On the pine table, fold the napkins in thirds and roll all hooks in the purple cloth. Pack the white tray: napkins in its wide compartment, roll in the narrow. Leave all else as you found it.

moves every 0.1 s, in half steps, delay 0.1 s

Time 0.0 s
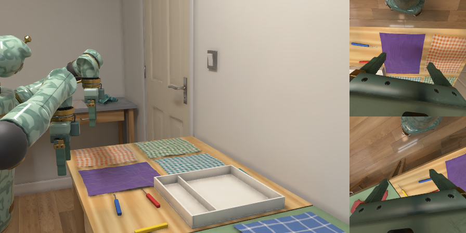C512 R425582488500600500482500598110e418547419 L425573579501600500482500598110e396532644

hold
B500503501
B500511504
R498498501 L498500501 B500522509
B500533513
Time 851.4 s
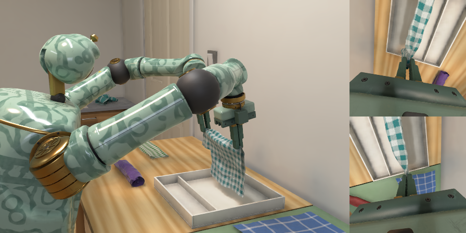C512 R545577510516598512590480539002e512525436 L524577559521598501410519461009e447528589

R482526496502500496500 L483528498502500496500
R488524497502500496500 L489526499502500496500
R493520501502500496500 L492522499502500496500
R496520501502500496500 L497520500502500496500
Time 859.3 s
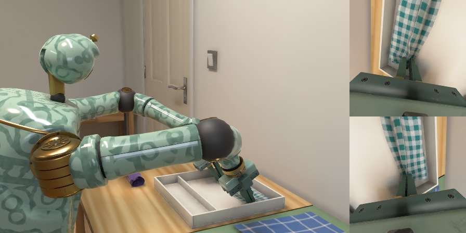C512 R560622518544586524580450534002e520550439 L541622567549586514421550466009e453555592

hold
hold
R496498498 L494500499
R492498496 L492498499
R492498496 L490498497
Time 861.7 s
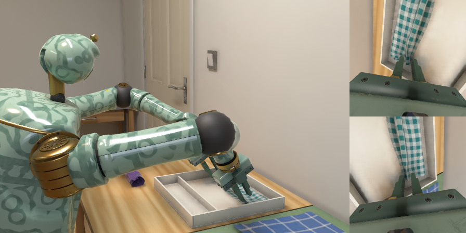C512 R555616515544586525579450534018e519545435 L535616565549586514421550466022e450550595

R480470490496500508500 L479470489496500508500
R477464490494500515500 L476466488494500515500
R476460488489500521500 L474460490492500522500
R475458487488500527500 L471458489488500527500
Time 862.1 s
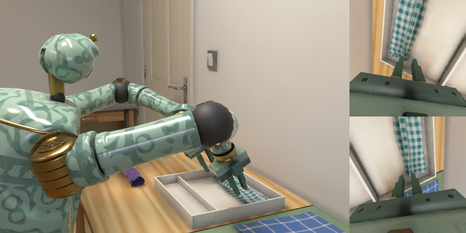C512 R550609513536591521584459536018e518539434 L530609562540591510416541464022e449545595

R478464492490500526500 L477464490490500526500
R484474492492500519500 L483474491492500519500
R490486497495500509500 L491486495496500511500
hold
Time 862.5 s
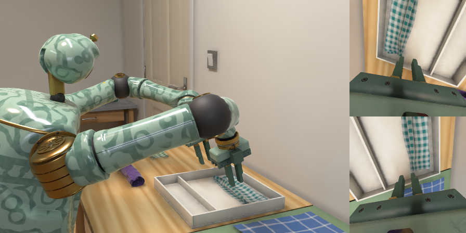C512 R547604512522596515589473538018e517536435 L527604561527596504411526462022e450541593

hold
R499498498500500500500
R499498498
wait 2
B500504500
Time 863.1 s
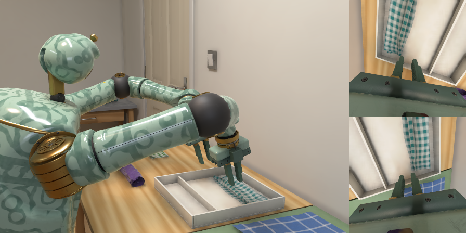C512 R547603512522596515589474538018e517536436 L527604561527596504411526462022e450541593

B500510500
B500518500
L497498502 B500525500
B500532500
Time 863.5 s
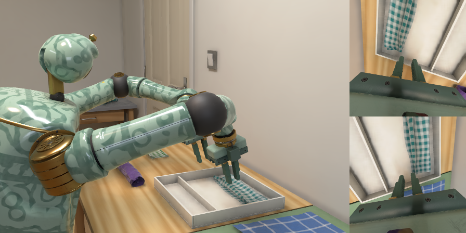C512 R544603518522596515589474538018e514536442 L524604567526596504411526462022e447541599

B499539501
B499545501
B499550500
B500555500
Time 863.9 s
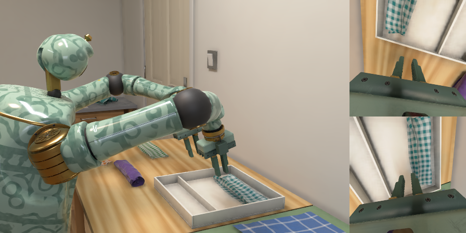C512 R536603535522596515589474538018e507536459 L516603584527596504411526462022e439541616

B500560501
B499564501
B499567501
B499569501
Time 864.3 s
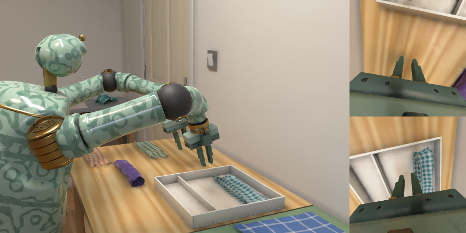C512 R525603560522596515588474538018e496536484 L505604609527596504411526462022e428541641

B499571501
B499572501
B500571501
B500570501
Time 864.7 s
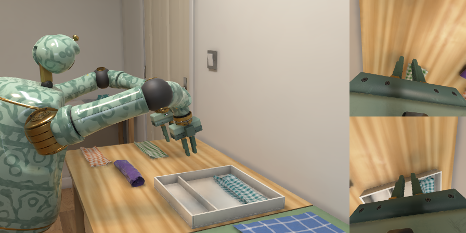C512 R513603588522596515588474539018e484536512 L493603637527596504412526461022e416541669

B499569500
B499567500
B499563501
B500559501
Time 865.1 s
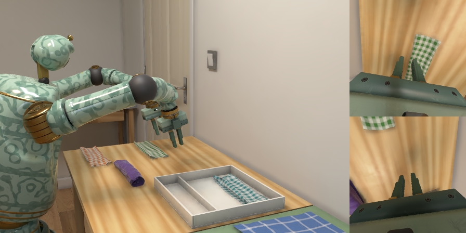C512 R501603615522596515588474539018e472536538 L481603663527596504412526461022e404541695

B500554501
B500549501
B499543501
B499537500
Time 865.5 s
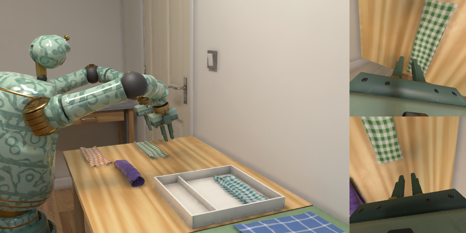C512 R493603635522596515588474539018e464536558 L472604683527596504412526461022e395541715

B499531500
B500524500
B500516500
B500508500
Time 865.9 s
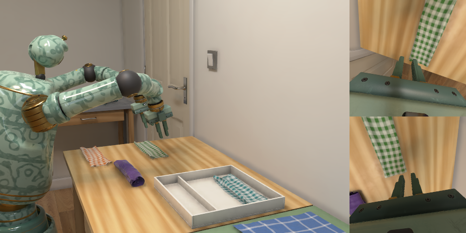C512 R488603644522596515588474539018e459536568 L468604693527596504412526461022e390541724

L500498497500500500500
hold
hold
hold
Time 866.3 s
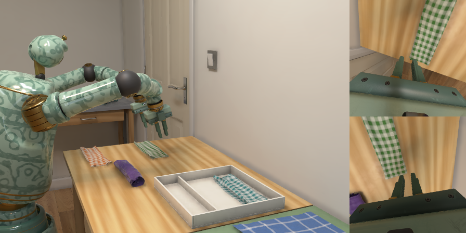C512 R488603645522596515588474539018e459536568 L468604693527596504412526461022e390541725

R479512496496500508505 L478512494496500508504
R460528491492500516510 L457526490492500516508
R453534488490500520500 L450534488490500520500
R456530489492500519503 L453530488492500519500
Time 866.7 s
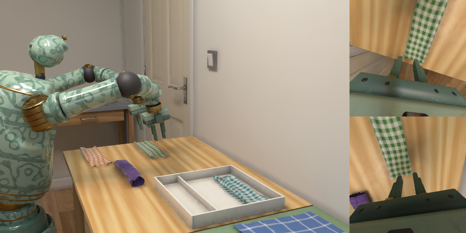C512 R482608643513599511590484540028e460538569 L461608692518598500410516460030e389543727

R463526491493500518500 L459526489493500518500
R465522491494500515500 L463522491494500515504
R471520495494500512500 L469520493494500512500
R476514496496500511503 L476514496495500509500
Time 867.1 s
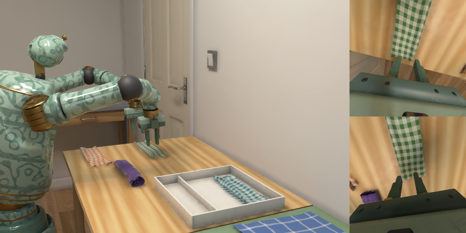C512 R475614642502600506591496540031e460541570 L453614690507600495409504460034e388546728

R485510497498500507500 L484510495498500507500
R490506497498500504500 L489506496498500504500
hold
L497500500
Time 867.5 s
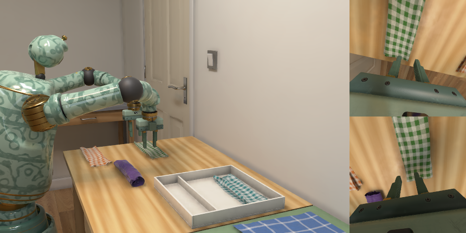C512 R472615641498600505591500541034e461542571 L451615689503600493409500460034e388547728

R499498498
hold
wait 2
R499502498 L499500498
R499506498 L499506498
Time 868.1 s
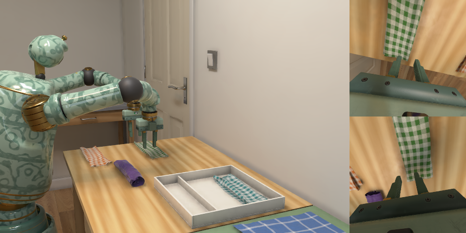C512 R472615641498600505591500541034e461542570 L451615689503600493409500459034e388547728

R500510497 L500510497
R500510497 L500510497
R499510496 L499508496
R499510496 L498510497
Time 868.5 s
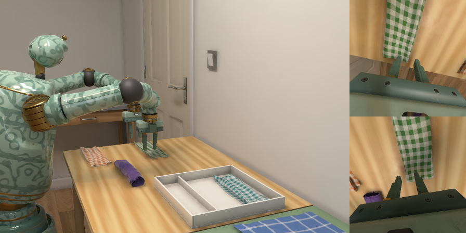C512 R473618641498600505591500541034e461544570 L451618689503600493409500459034e389548728

R500510497 L499510498
R500510497 L500510497
R500510497 L500510497
R502510496 L499510496
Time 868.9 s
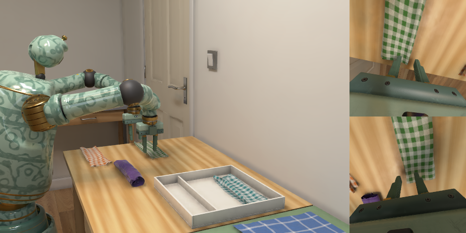C512 R473620640498600505591500541034e461545570 L451620688503600493409500460034e389549728

R502510496 L499510496
R499508496 L500510497
R499508496 L500510497
R500510497 L499510498
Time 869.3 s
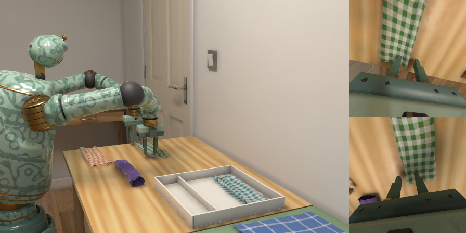C512 R473622639498600505591500541034e462546569 L451623688503600493409500460034e390551728

R500512497 L499510498
R500510497 L500510497
R499508496 L500508497
R499504498 L499504498
